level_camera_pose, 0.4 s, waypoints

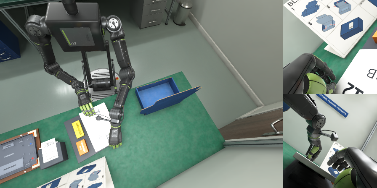R -236 881 224, 41 57 -71, 29 -82 -50, 56, tips 15 11 125, 21 82 126, 4 82 126, -12 83 122, -28 84 110. L -88 906 29, -1 96 -28, 1 28 96, 2, tips 15 -40 124, 21 -56 125, 4 -56 125, -13 -57 122, -27 -59 109. Base. Camera 1740, 10 92 39, 99 -10 0
R441720306541557429529418450056t500500500i500500500m500500500r500500500l500500500 L478727257499596472501528596002t500500500i500500500m500500500r500500500l500500500 B500500500

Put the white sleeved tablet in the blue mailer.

R442720305541558429529418450055i500499500 L478730258499597474501526597027t502525504l500499500
